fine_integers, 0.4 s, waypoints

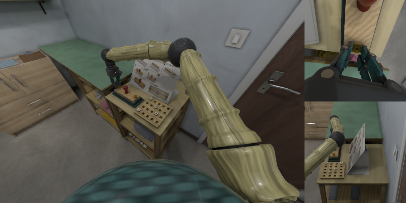R 830 223 72, 0 0 -100, -63 78 0, 24. Head -5 46. Camera 131 -7 566, 70 -6 -71, -8 -100 0
82969,22305,7178,-10468,29611,-2,2389,-832,7946

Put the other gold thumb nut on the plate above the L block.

82984,22293,7181,-10469,29613,1,3506,-828,7946
